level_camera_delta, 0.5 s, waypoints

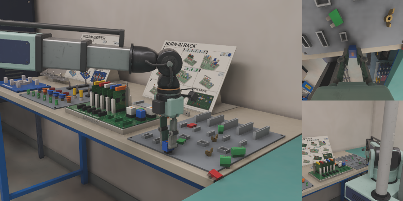R 50 355 916, 1 100 0, 62 -1 -78, 21. Base. Camera 390, 0 25 97, 100 0 0

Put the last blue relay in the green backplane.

R484459563500531500479 B500500500
